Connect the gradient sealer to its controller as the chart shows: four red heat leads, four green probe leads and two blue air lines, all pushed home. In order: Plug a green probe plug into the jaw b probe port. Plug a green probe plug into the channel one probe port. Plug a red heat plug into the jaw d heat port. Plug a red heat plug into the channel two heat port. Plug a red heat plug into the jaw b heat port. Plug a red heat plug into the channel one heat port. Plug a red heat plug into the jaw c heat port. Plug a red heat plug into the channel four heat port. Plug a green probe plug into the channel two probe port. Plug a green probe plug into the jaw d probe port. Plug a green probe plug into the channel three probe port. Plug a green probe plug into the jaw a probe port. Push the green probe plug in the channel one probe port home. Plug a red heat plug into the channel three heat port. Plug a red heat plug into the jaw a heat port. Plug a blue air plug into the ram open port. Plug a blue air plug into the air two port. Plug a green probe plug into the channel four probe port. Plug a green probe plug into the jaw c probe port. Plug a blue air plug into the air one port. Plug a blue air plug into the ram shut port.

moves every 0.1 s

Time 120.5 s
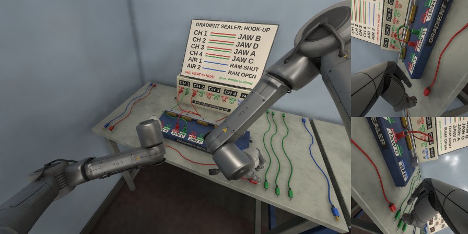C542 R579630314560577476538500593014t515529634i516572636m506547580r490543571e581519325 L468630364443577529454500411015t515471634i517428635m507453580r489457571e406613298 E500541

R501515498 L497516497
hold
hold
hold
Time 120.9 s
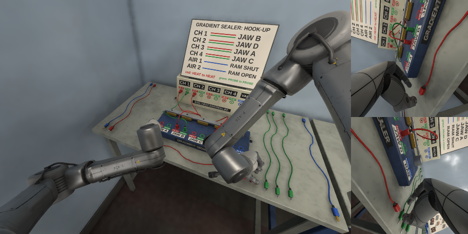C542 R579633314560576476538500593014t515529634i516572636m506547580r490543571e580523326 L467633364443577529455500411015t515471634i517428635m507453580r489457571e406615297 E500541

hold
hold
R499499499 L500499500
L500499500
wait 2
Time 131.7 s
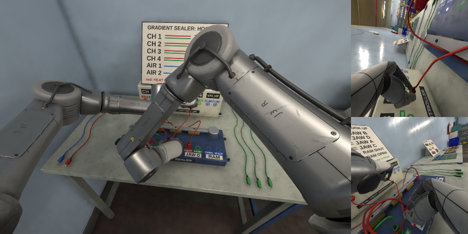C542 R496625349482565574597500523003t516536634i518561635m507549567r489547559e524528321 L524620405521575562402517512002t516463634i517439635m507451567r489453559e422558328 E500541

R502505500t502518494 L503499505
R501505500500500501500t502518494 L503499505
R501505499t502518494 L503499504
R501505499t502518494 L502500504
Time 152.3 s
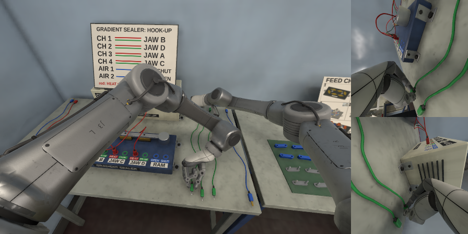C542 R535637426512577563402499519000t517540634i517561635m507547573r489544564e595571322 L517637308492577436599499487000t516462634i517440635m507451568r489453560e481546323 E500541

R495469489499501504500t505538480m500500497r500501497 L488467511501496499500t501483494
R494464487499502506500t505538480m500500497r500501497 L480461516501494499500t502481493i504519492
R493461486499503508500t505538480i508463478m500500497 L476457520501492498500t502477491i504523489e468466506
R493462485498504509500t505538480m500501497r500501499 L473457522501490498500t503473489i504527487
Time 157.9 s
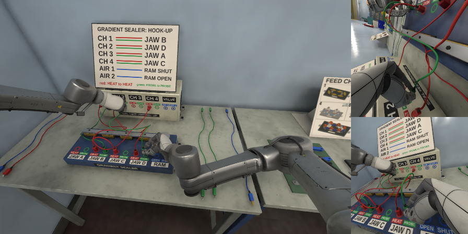C542 R472623337424565508510500599000t517540634i517561635m507548568r489546560e595597313 L431619398494575566402483510000t517461633i518440635m507451567r489453560e377534301 E500541

Rt505538480 Lt503484495i503517493m500499499
R502500500t505538480 L502499499i500518492
R502500500t505538480 L503499499t503484494i495518491m500501501
Rt505538480 Lt504483494i499517492
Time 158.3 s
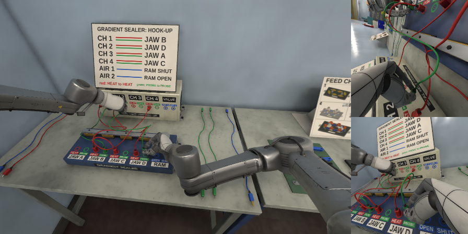C542 R472623337424565508510500599000t517540634i517561635m507548568r489546560e595597313 L432620398494575566402483510001t516463634i520441635m507451567r488453559e377534301 E500541

Rt505538480
Rt505538480 Lt504482493i501516493r501500501
Rt505538480 Lt505482493
R502500499t505538480 L501498500t505482494
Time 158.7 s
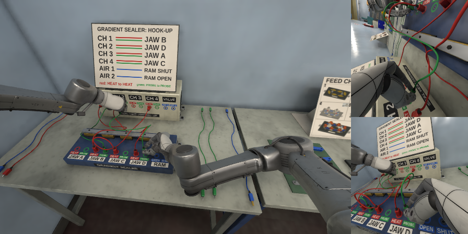C542 R472624337424565508510500599000t517540634i517561635m507548568r489546560e595597313 L432620398494575566402483510001t516463634i517440635m507452567r489453560e377534301 E500541

R503500499501500501500t505538480 L501497503499499500500t505482494i503516494
R504501499t505538480 L501496505t505482494
R503503499t505538480 L502497505499500501500t505482494
R502505499t505538480 L502498505t505483494i503517493
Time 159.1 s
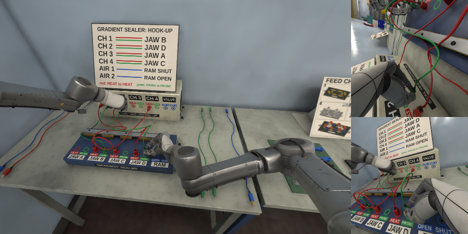C542 R473625337424564508510499599000t517540634i517561635m507548568r489546560e596598311 L432619400493576565402483510000t517462634i518439635m507452567r489453560e379533303 E500541

R500505499t505538480 L502499505t505483494
R500504499t505538480 L502500504t505483494
R500504499t505538480 L502501504t505483494
R500505499t505538480 L503501504t505483494
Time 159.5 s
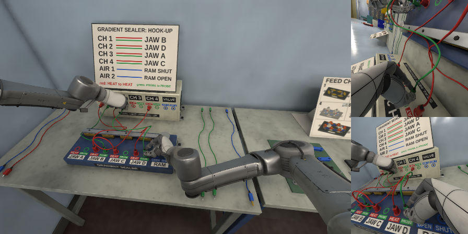C542 R473627338423564509510499599000t517540633i517561635m507548568r489546560e596600311 L432620402493576565402483510000t517462633i519440635m507452567r489453560e380534305 E500541

R500506499t505538480 L503500505t505480493i502520491
R500507499t505538480 L502500506t506476490i503524488
R500507499t505538480 L502499506t506472488i504528486
R500508499500501500500t505538480e498502499 L502499507t507468485i506531483
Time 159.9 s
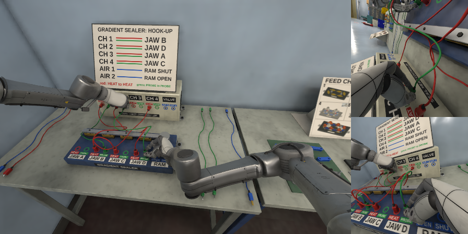C542 R473628338423563509511498599000t517540633i517561635m507548568r489546560e596601311 L433620404493576564402483510000t517462633i518440635m507452567r489453560e382535307 E500541

R500509499500503500500t505537480e496505499 L502500508501500503500t507465483i507534481
R500509499499503499500t505537480e495507498 L502501509501500504500t507463481i507536478
R500507499499500499500t505537480e499503499 L501500507500500500500
R500507500499497499500t505537480 L501499506500499497500t505463481
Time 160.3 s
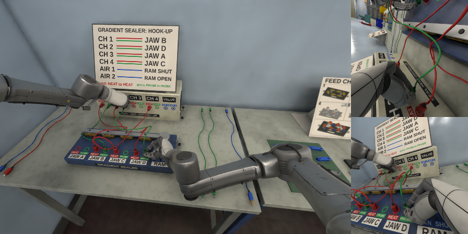C542 R473629339424564511512498599000t517541633i517562635m507548568r489546560e595602311 L433620406492576564402482510000t517461633i518440635m507452567r489453560e383534309 E500541

R500507500499497500500t505536481 Lt505463481
Rt505536481 L501500505501500499500t504463481
Rt504536481 Lt504463481
Rt504536481 Lt504463481
R500505500t504536481 L501499504t504463481
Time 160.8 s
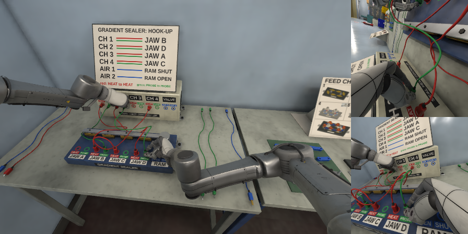C542 R473629339423563509511498599000t517541633i517562635m507548568r489546560e596602311 L433620406493576564402483509000t517461633i518440635m507452567r489453560e383536309 E500541

R501502500t504536481 L501498501t504463481
R502499499t504536481 L501498498t504463481
R502498499500500499500t505537481 L501498497t504463481
R501497499t505537481 L501498497t504463481
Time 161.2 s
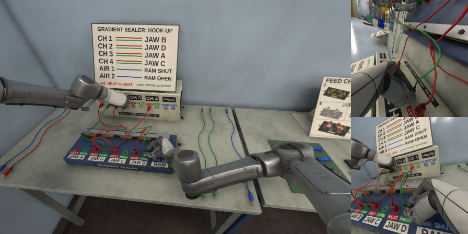C542 R473629338423564509510499599000t517540633i517561635m507548568r489546560e596601310 L433620405493576565402483509000t517461633i518440635m507452567r489453560e382535307 E500541

Rt505537480 Lt504464482
Rt505537480 Lt503471487i505529485r500500499
Rt505537480 Lt502478492i504522490m500499499
Rt505537480 Lt502483494i503518493
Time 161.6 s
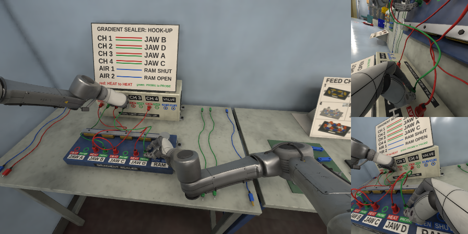C542 R473629337424564509510499599000t517540633i517561635m507548568r489546560e596601310 L433620404493576565402483509000t517462634i517440635m507451567r489453559e382534306 E500541

R502498499t503526489i505474488 Lt501488496i502513495
R502500499t500506498i501494498 L501498500t500496499i501503499m500501501
R501502499t500499500i500501500 L502498501t500499500i499500500
Lt500500499
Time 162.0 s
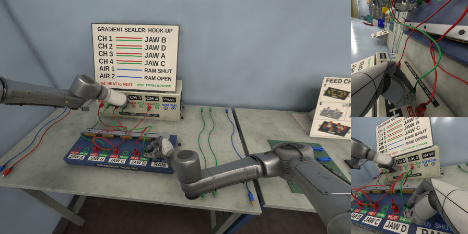C542 R473629338424564509510499599001t517538634i517563635m507548568r489546560e596601310 L433619405493576565402483509002t516464634i518438636m507452567r489453559e382535306 E500541

L501499501t500500499i500500499
Rt500499500i500500499 Lt500500499i500499499
Rt499497500i499503500 Lt499503500i500496500
Rt499492500i499508500m500499505r500498504 Lt499507500i499491500m500500503r500502505
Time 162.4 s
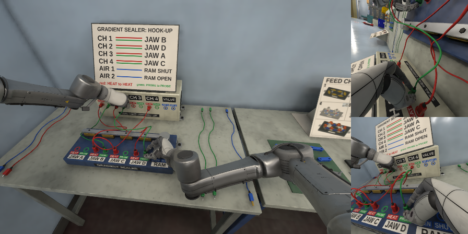C542 R473630338424564509510499599005t516536634i517565635m507548568r489546560e596602309 L433619405493576565402483509006t516466633i518436635m507452567r489453559e382535306 E500541

R502497498t499491500i499510500r500497507 L501498497t499508500i499491500m500501504
R504491499t499494500i500506500m500499508r500497507e504492504 L501494492t499504501i499494500m500501508r500501506
R507483500i500502500m500500505r500499506e507485506 L501490487500501500500m500501505r500501506
R511473503501499500500m500501504r500500505e511479507 L502485482500502500500r500501506
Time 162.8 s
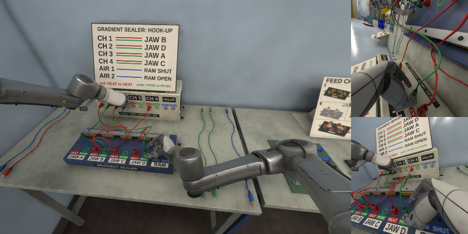C542 R475625338424564509510499599015t515529634i517573635m507547576r489543569e597599310 L433617401494576565402483510014t515471634i517428635m507453575r489455568e380533304 E500541

R514464506503499499500m500500502e514472509 L503481479500503500500m500500502r500501505
R517456509504499499500m500500502e517463511 L504477479501506501500m500500502
R519452513504498499500m500500502 L504476479501508501500m500500502
R519451516505497498500m500500502 L504477480500509501500m500500502
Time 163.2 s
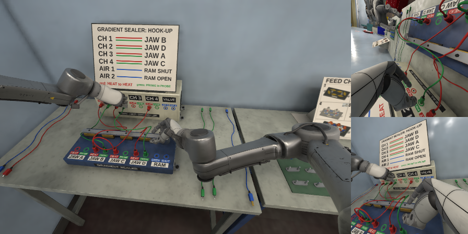C542 R481608342424564510508494599015t515528634i517573635m507547578r489543571e605584314 L434609394498575567403482517014t515471634i517428635m507453576r489456571e376525298 E500541

R519452517506497498500m500500502e519455504 L505477483501509501500m500500502
R519452518506497498500e521454501 L506477485501511501500m499500502
R520452519507497498500e520456497 L505478485501512501500m499500502
R520453521508497498500e522459493 L506479486502514501500m500499502
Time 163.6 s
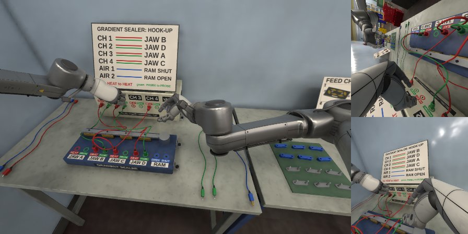C542 R490585352426566514503483598015t515528634i517573635m507547580r489543571e614564315 L437598386509573568408479534014t515471634i517428635m506454579r489456571e374520293 E500541

R521454523509496497500e521461490 L506479487502515501500
R521457524510495497500e519465489 L506480488502517502500
R521459524511495497500e517470487 L506482489502518502500e503499503
R520464523511495497500e514476488 L506484490503518502500e504498504
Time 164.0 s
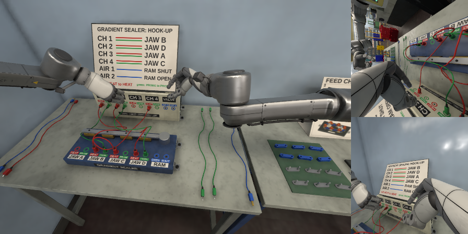C542 R499567363428567518494468595015t515528634i517573635m507547580r489543571e622548310 L440590381524571566420475555014t515471634i517428635m507453580r489456571e373517291 E500541

R519469522511495497500e512482489 L506486491503519502500e506498506
R518473520511496497500e510488490 L506488492502519502500e507500509
R517479519511496498500e508493492 L505491494502519502500e508501510
R515484518511495497500 L505493494503519502500
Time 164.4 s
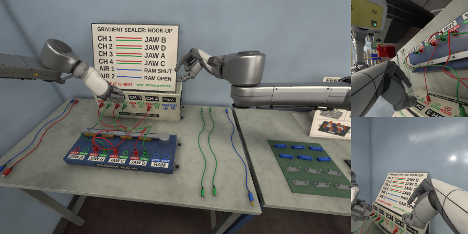C542 R506556373430567524486453587015t515528634i517573635m507547580r489543571e627541305 L442585378541569560440471574014t515471634i517428635m507453580r489456571e375516293 E500541

R514488517511495497500 L506494495503518502500
R513492515511495497500 L505496495502518502500
R512496513511495496500 L505498495502519502500
R509497510509495494500 L508499493500519502500
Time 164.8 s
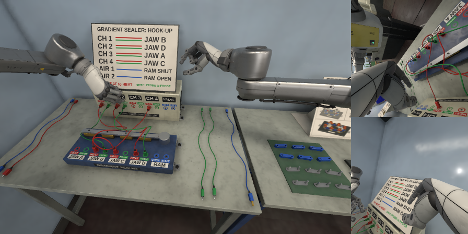C542 R511554379432567529475442577015t515528634i517573635m507547580r489543571e629542303 L445584375554568549464466587014t515471634i517428635m507453580r489456571e378517297 E500541

R506499508507495492500 L511499491498518502500
R504500506506495490500 L513500489498518503500
R504501505506496489500 L515501488498518503500e521499519
R505502506505496488500 L516502488497518503500
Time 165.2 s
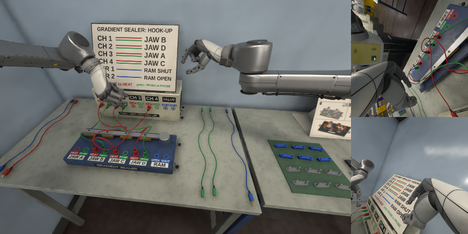C542 R513555383441574531461440570015t515528634i517573635m507547580r489543571e628535303 L451585370563572530490469594014t515471634i517428635m507453580r489456571e385517303 E500541

R506503507505495488500 L516502488497518503500
R506504507505495489500 L517503486497519503500
R506506507506495489500 L519503486497519503500
R506507508506495488500 L520504485497518503500
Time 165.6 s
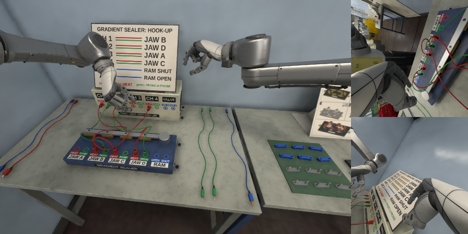C542 R516558387452581534445442561015t515528634i517573635m507547580r489543571e626526303 L459587364565575508519473594014t515471634i517428635m507453580r489456571e393517310 E500541

R507508509505496488500 L520504484497518503500
R506509508505496489500 L521505483497518503500
R506511509506495489500 L522506482497519503500e530500516
R507514510506495488500 L523507481498519503500
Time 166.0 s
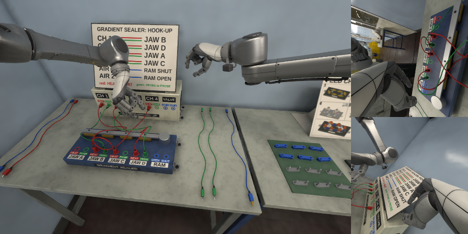C542 R520563392464585538432448552015t515528634i517573635m507547580r489543571e622520304 L468590356561578487546478586014t515471634i517428635m507453580r489456571e403517316 E500541

R508515511505495488500 L525507481498518503500
R508516511505496488500 L526508480497518503500
R508517511506496488500 L527509479497518503500
R509519512505495489500 L527511478497518503500
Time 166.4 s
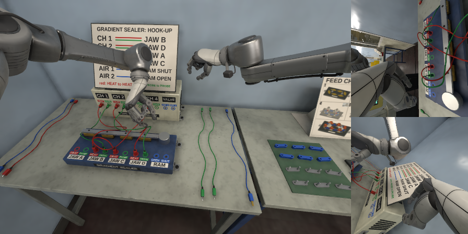C542 R524571397476587543420457543015t515528634i517573635m507547580r489543571e618517306 L479594347552580468568484571014t515471634i517428635m507453580r489456571e415518321 E500541

R509521513505495489500 L528512477497519503500
R509524514506496489500 L530512476498519503500e540505511
R510527514506496488500 L532513475498518503500e543506510
R511529515505495488500 L534515473497518503500e544510509
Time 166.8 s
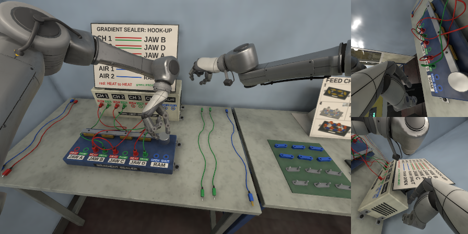C542 R529582404488586549411469533015t515528634i517573635m507547580r489543571e613519310 L492600336537580452586490550014t515471634i517428635m507453580r489456571e431520326 E500541

R512531516505495488500 L534517472497518503500e545513507
R511534517506495489500 L535519471498518502500e548514505
R511536518506496489500 L536520470498518502500
R512539518506496489500 L537522469498517503500
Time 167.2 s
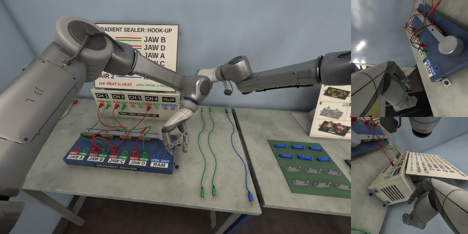C542 R534598413499583555405482524015t515528634i517573635m507547580r489543571e609527315 L507609323518579441597495524014t515471634i517428635m507453580r489456571e452525328 E500541

R512542517505496489500 L537525468498517503500
R512545517505496490500 L536527469498516502500
R511545517505496491500 L534529471498514501500
R510545515504497492500 L530530474498511501500
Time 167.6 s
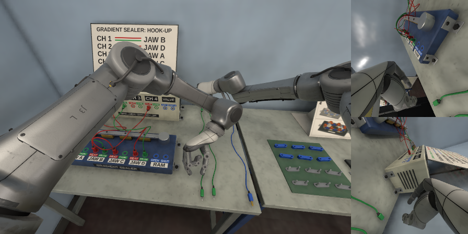C542 R540618421507579561402495517015t515528634i517573635m507547580r489543571e605542320 L522621310501577436600500501014t515471634i517428635m507453580r489456571e474536325 E500541

R508542512504498494500 L524530478499509501500
R505537507503499496500 L515528485500506500500
R502527503 L508522491500503500500
R500513501 L502511495e503519498
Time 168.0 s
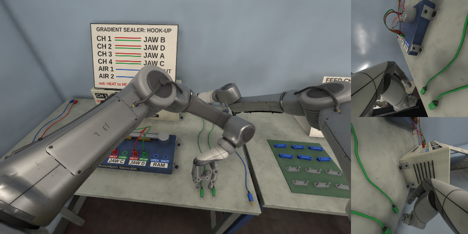C542 R543633425509577563401499516015t515528634i517573635m507547580r489543571e601557322 L528632304494576435600501493014t515471634i517428635m507453580r489456571e486547321 E500541

R498503499 L499503498501500499500
hold
R499498498
hold
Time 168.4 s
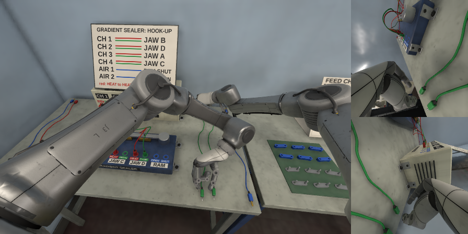C542 R543634425510577563401499516015t515528634i517573635m507547580r489543571e602558322 L528633304495576436600500493014t515471634i517428635m507453580r489456571e485549322 E500541

hold
R498498498 L498499499
R498497498 L497499498
hold
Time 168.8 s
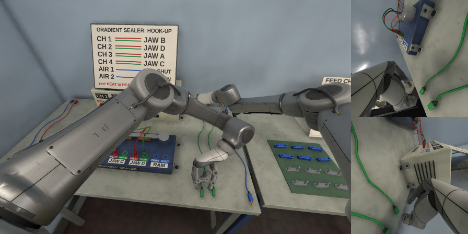C542 R542633425510577564401499516015t515528634i517573635m507547580r489543571e602558322 L528633304495576436600500493014t515471634i517428635m507453580r489456571e485549322 E500541

hold
hold
R501504500500501499500 L498507499500502500500e501514500
R502509500 L498515498500503500500e500523499
R502512500500501499500 L499517498500503500500e500526498
